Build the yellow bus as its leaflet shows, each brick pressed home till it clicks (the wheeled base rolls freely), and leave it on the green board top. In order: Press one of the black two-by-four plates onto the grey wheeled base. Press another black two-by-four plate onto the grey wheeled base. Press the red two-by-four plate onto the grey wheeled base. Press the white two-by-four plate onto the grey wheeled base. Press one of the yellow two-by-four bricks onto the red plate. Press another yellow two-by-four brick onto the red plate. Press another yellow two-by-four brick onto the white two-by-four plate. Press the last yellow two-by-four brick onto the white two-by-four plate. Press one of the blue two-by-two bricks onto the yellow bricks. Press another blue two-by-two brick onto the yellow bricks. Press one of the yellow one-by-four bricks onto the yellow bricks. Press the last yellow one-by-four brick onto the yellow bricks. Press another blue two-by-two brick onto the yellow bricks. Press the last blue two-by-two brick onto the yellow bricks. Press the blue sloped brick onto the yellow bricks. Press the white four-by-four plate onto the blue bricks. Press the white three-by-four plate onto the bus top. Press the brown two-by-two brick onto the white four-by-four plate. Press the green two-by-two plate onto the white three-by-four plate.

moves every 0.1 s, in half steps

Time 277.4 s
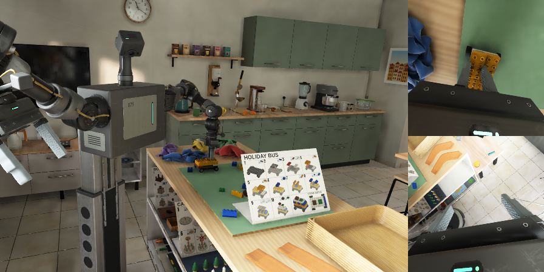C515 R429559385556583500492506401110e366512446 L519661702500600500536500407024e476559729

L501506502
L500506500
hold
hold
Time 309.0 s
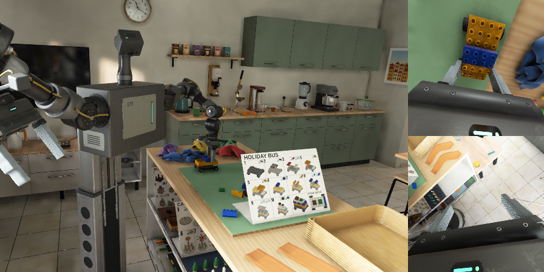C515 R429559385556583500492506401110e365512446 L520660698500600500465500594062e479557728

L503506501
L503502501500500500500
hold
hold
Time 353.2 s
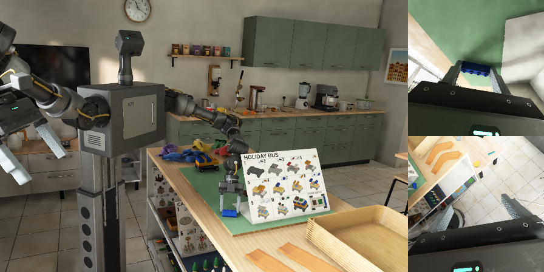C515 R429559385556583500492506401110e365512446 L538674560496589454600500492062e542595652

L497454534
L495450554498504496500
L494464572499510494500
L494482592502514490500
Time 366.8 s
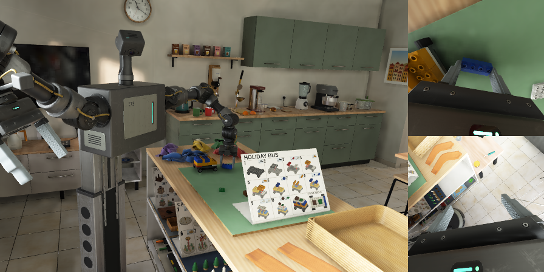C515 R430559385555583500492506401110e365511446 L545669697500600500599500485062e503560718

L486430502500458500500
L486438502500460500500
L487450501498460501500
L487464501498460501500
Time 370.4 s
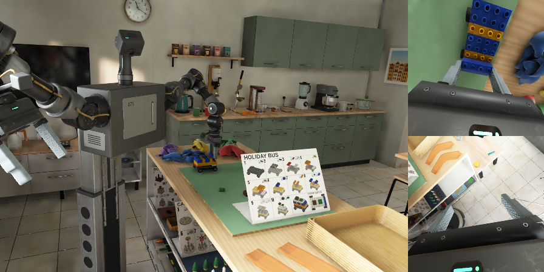C515 R429559385556583500492506401110e365511446 L523656699500600500464500593062e487542723

L498520501
L498514501
L497510499
L499508498
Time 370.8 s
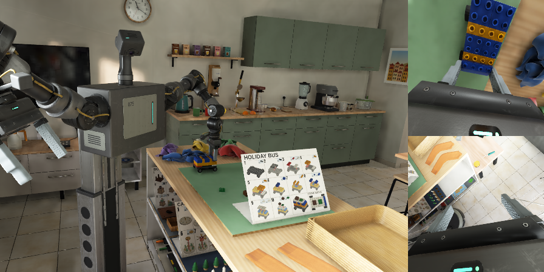C515 R429559385556583500492506401110e365511446 L523659699500600500464500593062e488544723

L500506500
L501506502
L501510502
L500516500
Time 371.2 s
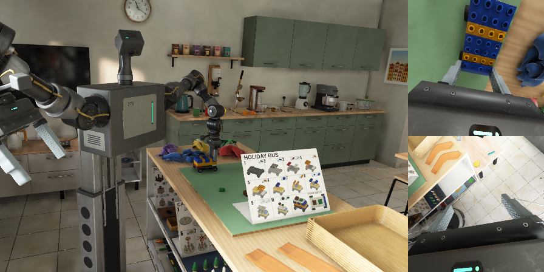C515 R429559385556583500492506401110e365511446 L523660699500600500464500593062e489544723

L500522500
L501528502
hold
hold
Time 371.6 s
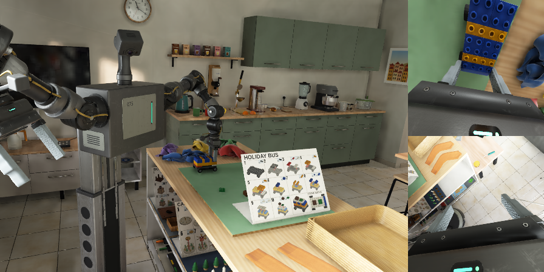C515 R429560384556583500492506401110e365511446 L522660699500600500464500593062e489545723

L503514501
L501504502
L501502502e494506502
hold
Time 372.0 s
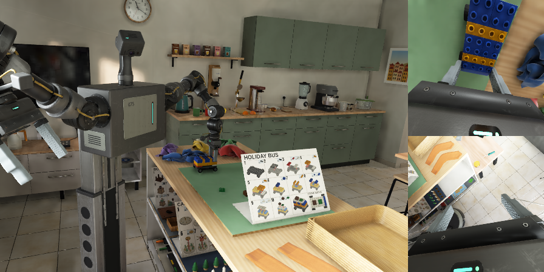C515 R430559385556583500492506401110e365512446 L523660699500600500464500593062e489545723

hold
L497502499
hold
hold
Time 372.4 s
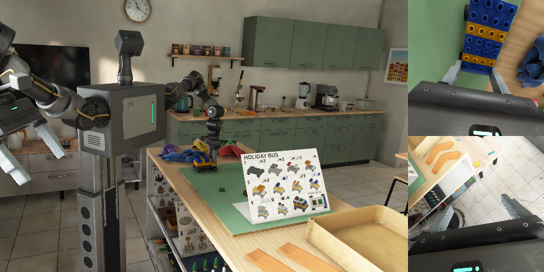C515 R429559385556583500492506401110e365512446 L522660699500600500464500593062e488545723

hold
hold
hold
L500502500500500500510
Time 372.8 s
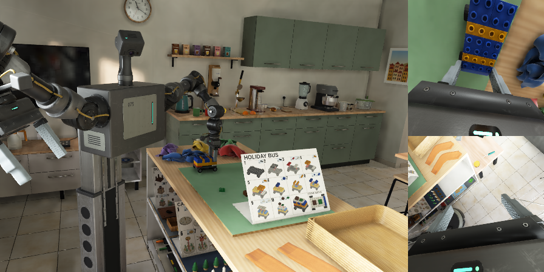C515 R429559385556583500492506401110e365512446 L523660699500600500464500593062e488545723

L500502500500500500509
hold
hold
hold
hold
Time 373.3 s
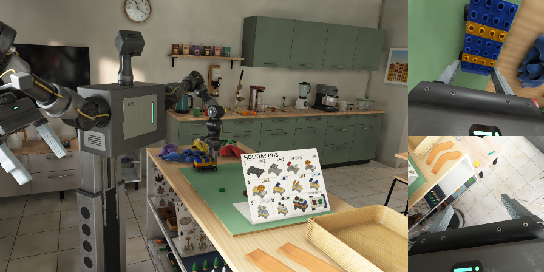C515 R429559385556583500492506401110e365512446 L523661699500600500464500593071e489545723

hold
hold
hold
L501480502
L503462501
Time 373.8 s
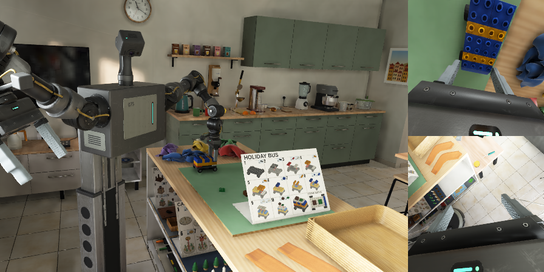C515 R430559385556583500492506401110e365512446 L523658699500600500464500593071e488544723

L515456496
L530466489500500500504
L554474483
L574482479
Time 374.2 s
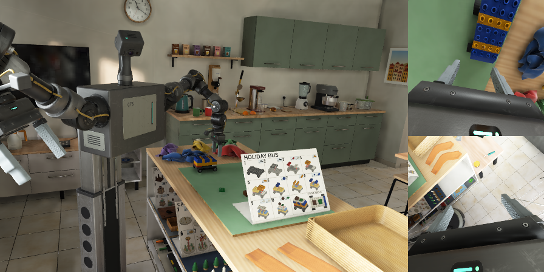C515 R429559385556583500492506401110e365512446 L530651697501600500464500593075e488543723

L595492473499502503500
L608500469
L614502466500502500500
L611500465
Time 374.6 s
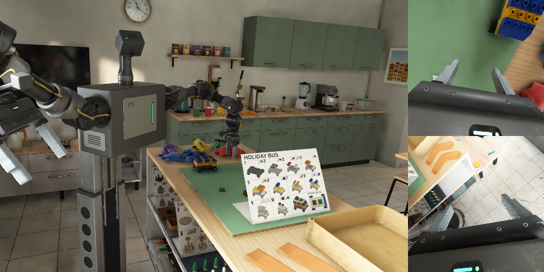C515 R429559385556583500492506401110e365512446 L552651691500600499465501594075e501557719

L592500471502502499500
L571500478
L560502483e543538464
L559502481e544522461
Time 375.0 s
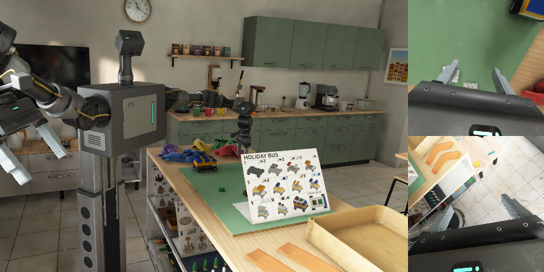C515 R429559385556583500492506401110e365511446 L567651686500600499466500594075e513569711

L575510477e563514445
L595522473502502499500e576518424
L602540469e583518408
L594554471500502500500e579518399
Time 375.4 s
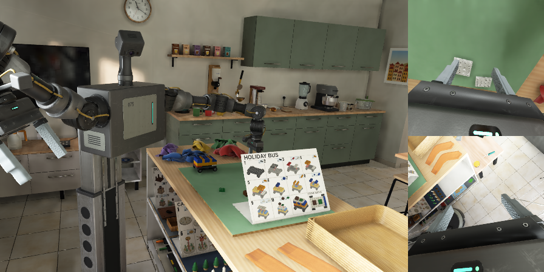C515 R429559385556583500492506401110e365512446 L583655681499600500467500594075e527572696

L579558477501502497500e567520402
L565554483501502497500e556522402
L545546489
L534534492
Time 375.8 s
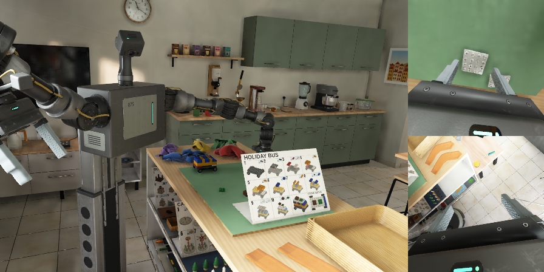C515 R429559385556583500492506401110e365512446 L597666677500600499468500595075e540577676

L518520497
hold
hold
hold
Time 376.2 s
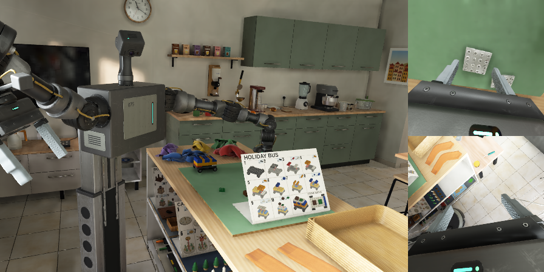C515 R429559385556583500492506401110e365512446 L599668677500600500468500595075e542579670

hold
L500512500
L498522501
L498528501
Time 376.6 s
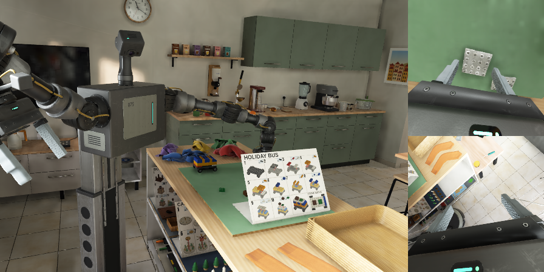C515 R429559385556583500492506401110e365512446 L598671677500600500468500595075e542580669

L499524503
L500520500
L500512500
L500506500
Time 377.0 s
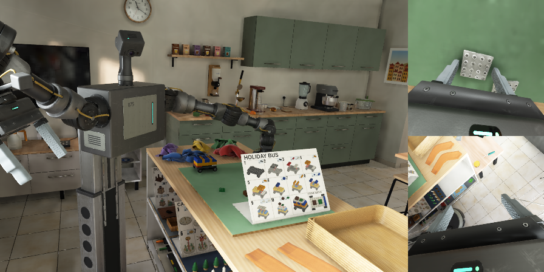C515 R429559385556583500492506401110e365512446 L598674677500600500468500595075e542583666

hold
hold
L500500500500502500460
L500500500500502500460
L500500500500500500460
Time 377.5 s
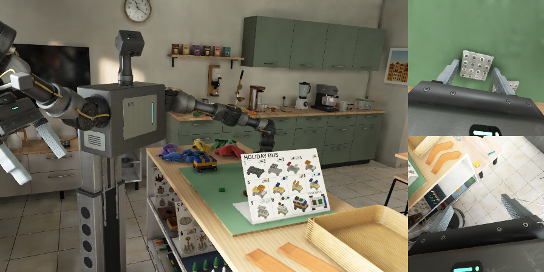C515 R429559385556583500492506401110e365512446 L598674677500600500469500595071e542584665

L500500500500500500460
L500500500500500500460
L500500500500500500490
L500500500500500500490
L500500500500500500490
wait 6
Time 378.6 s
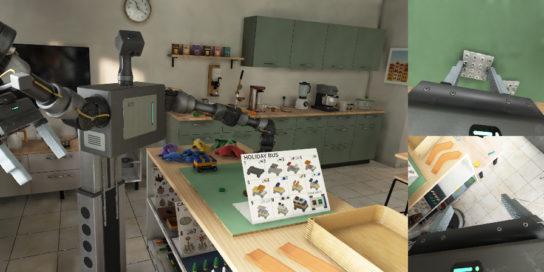C515 R429559385556583500492506401110e365512446 L598674677500600500468500595056e542584665

L488468503
L477436503
L463412511e458438616
L447414509
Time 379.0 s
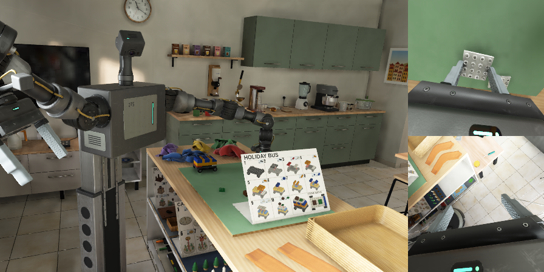C515 R430559385555583500492506401110e365512446 L596666677500600500468500595056e537576681

L429426511498498501500
L416440512
L405456517501498502500
L399468517
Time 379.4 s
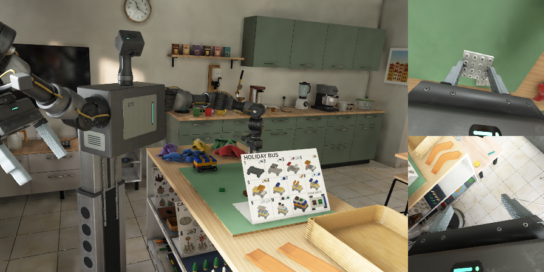C515 R429559385556583500492506401110e365512446 L581652680501600500468500595056e524568701

L394482517499498503500
L389494519
L388500518
L386500518498498501500
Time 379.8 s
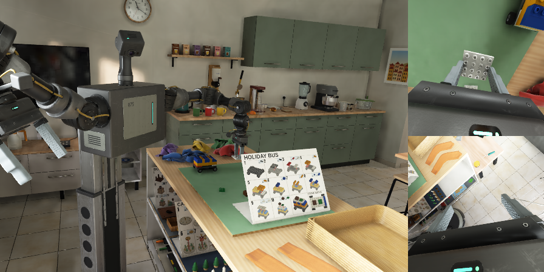C515 R429559385556583500492506401110e365512446 L557649684501600500467500594056e508564714

L388500518
L386500518499498503500
L386502518499498503500e420472536
L388502518e416472534
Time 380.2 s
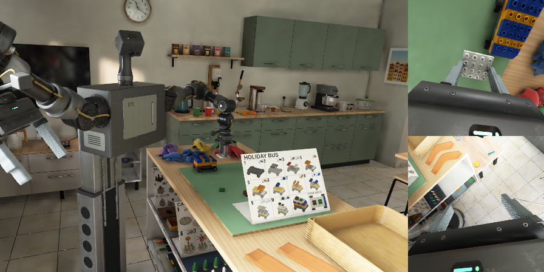C515 R429559385556583500492506401110e365512446 L535649687500600500466500594056e492557723

L388504518e416472527
L390508517498498501500e416470523
L404510515e426476516
L422508511e441480510
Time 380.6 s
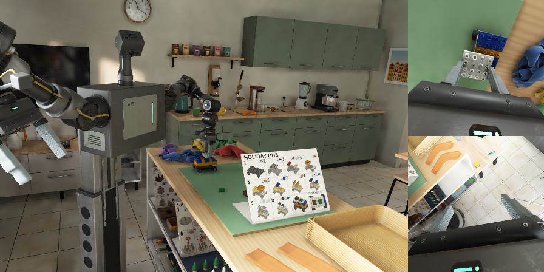C515 R429559385556583500492506401110e365512446 L513650690501600500465500594056e475552728

L441510510e459488505
L459510507e467490505
L478506505e485498500
hold
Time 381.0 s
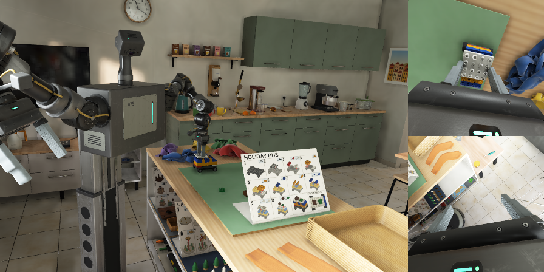C515 R429559385556583500492506401110e365512446 L504652692500600500465500594056e468549729

hold
hold
hold
L499504498500498500500
L499508498
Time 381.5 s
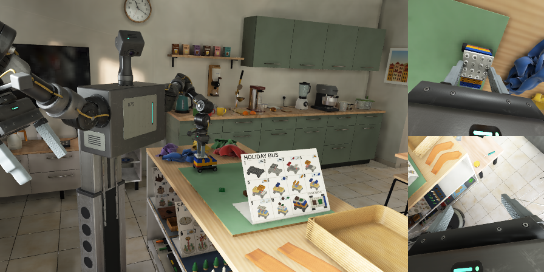C515 R429559385556583500492506401110e365512446 L504653692500600500464500593056e468550729

L499510498
L500506500
hold
hold
L501502502
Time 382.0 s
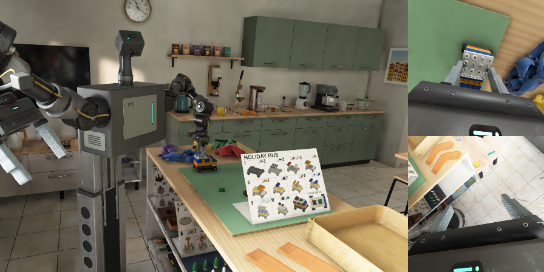C515 R429559385556583500492506401110e365512446 L504654692500600500464500593056e469550729

hold
L500504500
L500504500
L500508500
